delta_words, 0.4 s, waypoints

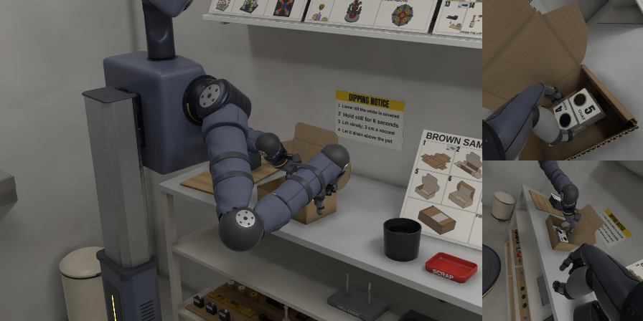R 171 715 1527, 0 99 14, -7 -14 99, 12, tips 16 28 125, 15 66 125, 7 44 74, -10 40 66, -21 39 60. L 142 830 1853, 0 100 0, -76 0 -65, 53, tips 15 -12 124, 24 -79 126, 6 -79 125, -10 -43 56, -22 -42 51. Base. Camera 878, -2 36 93, 100 4 0

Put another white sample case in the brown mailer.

R near 1 tipaway 0 open 1t500500500i500500500m500500500l500500499 L down 1 away 1 tipaway 0 open 5t500503500i500497500m500497500r500500500l500500500 B500500499
